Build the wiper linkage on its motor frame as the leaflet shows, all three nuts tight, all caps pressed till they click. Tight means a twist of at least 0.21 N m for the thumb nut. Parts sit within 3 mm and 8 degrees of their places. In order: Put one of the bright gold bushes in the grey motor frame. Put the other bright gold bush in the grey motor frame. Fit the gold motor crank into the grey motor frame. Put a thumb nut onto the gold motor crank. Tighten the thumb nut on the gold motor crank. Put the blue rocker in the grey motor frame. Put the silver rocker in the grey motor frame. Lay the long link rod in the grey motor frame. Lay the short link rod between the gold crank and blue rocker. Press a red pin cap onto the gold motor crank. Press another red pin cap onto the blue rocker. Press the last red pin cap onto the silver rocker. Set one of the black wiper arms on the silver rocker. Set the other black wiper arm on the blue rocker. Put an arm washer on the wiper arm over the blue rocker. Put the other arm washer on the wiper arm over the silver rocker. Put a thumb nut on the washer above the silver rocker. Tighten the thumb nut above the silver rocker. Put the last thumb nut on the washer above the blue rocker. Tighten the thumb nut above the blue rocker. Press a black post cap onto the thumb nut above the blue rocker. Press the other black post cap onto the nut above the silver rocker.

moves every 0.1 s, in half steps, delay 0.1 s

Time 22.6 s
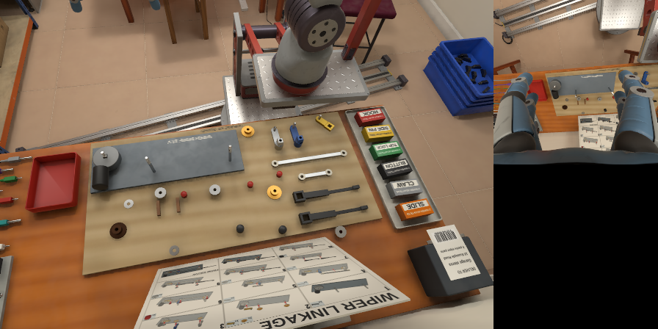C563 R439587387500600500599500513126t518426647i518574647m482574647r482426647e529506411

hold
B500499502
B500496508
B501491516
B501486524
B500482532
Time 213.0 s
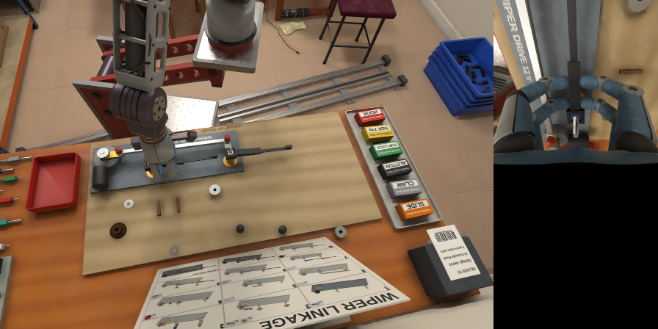C563 R456664334500600500520500402014t519484630i518513630m482514630r482485630e474529392

Ri500501500m500501500
Rt500495500i500504500m500504500r500496500
Rt500496500m500504500
Rt500498500
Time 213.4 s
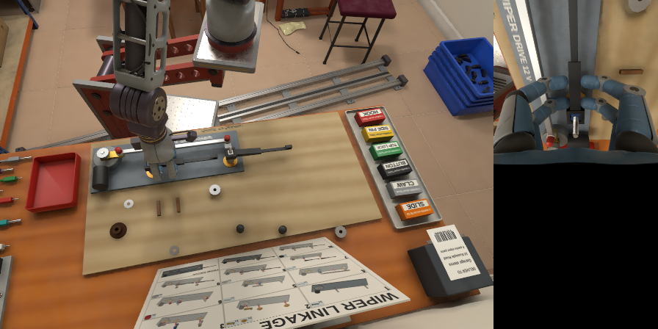C563 R456664334500600500520500402017t519482630i518515630m482515630r482483630e474529392

Ri500502500m500502500r500499500
R500486500i500502500m500502500
R500458500
R490434490500488500500
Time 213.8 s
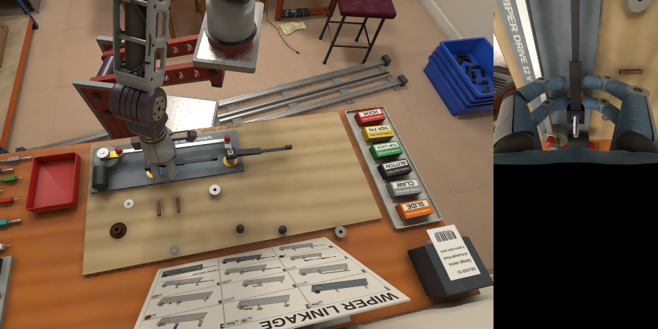C563 R456663334500600500520500402023t519480630i518519630m482519630r482480630e474528393

R476424473500468500500
R455444446500440500500
R436484423500410500500
R424524409500394500500
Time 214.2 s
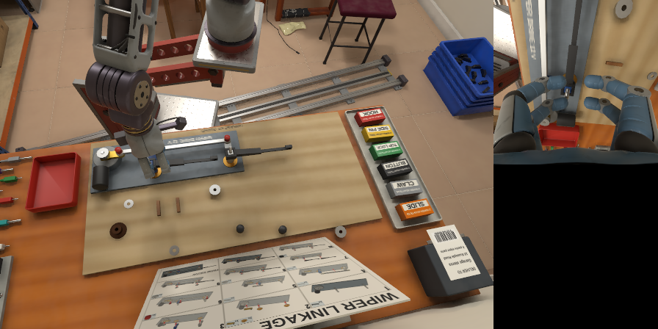C563 R451649328500600500541500409024t519480630i518520630m482520630r482480630e474525397

R423546407500392500500
R431548419500406500500
R447544437500426500500
R467528460498452501500
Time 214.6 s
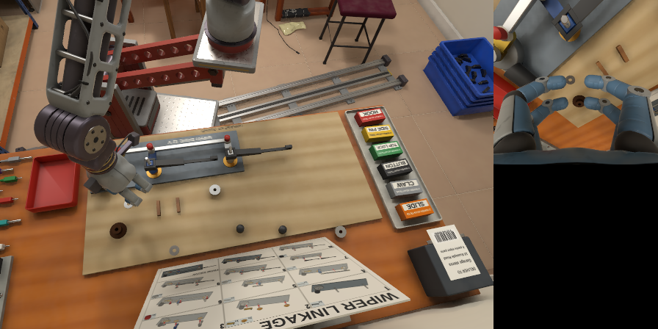C563 R436656310500600501591500460024t519480630i518520630m482520630r482480630e464540383

R485514481498476501500
R497502495
hold
hold
